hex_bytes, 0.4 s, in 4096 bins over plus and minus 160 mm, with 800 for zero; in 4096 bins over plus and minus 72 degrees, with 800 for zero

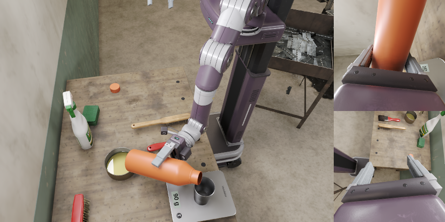R -28 542 1086, 2 73 -68, -88 -31 -35, 94. L -21 749 376, -60 7 -79, 23 97 -9, 82. Camera 882, 0 76 64, 100 0 0

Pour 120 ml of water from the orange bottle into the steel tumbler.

8008008008008008000008047F87F48008008003C8
